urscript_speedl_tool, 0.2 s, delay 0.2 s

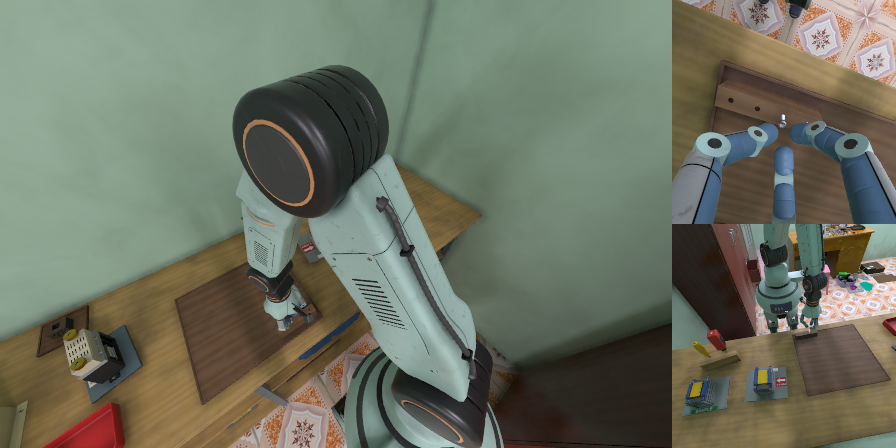R -139 665 250, 0 100 0, -90 0 -44, 14, tips 0 -15 147, 13 7 146, -13 7 146. Base. Camera 768, 0 73 68, 100 0 0

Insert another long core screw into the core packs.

speedl(in_tool([-0.001, -0.001, 0.008, 0.00, 0.00, 0.00]), a=5)
rq_move(229)
set_thumb([0.000, 0.000, 0.000])
set_index([0.000, 0.000, 0.000])
set_middle([0.000, 0.000, 0.000])
set_base([0.000, 0.000, 0.00])
